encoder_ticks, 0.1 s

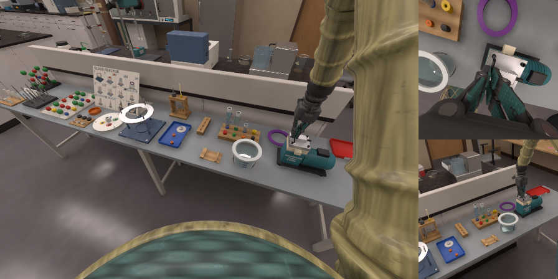R joints 143 -6 -27 113 31 -40 155, 651 -406 207, -1 0 -100, -34 -94 0, 4. Torso joints 625. Base. Head 0 46. Camera 131 0 695, 70 0 -72, 0 -100 0
3677,1983,1743,3333,2406,1590,3817,4,625,0,0,2048,2049,2570

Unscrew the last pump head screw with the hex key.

3683,2032,1766,3306,2284,1575,3619,0,625,0,0,2048,2049,2570
